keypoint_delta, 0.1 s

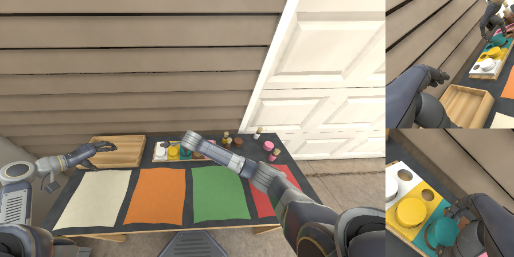R -41 603 427, -1 100 0, -17 0 98, 47, tips 15 15 124, 24 77 126, 6 77 125, -10 42 56, -22 41 51. L -401 520 312, 26 91 33, -56 42 -72, 96, tips 15 12 123, 21 -106 124, 4 -106 125, -13 -107 122, -28 -104 102. Base. Camera 673, 0 72 70, 100 0 0

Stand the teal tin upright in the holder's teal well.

R500501500497499514502499485t501518497i499491499m500491498r500500500l500500500 L499500500 B500500500
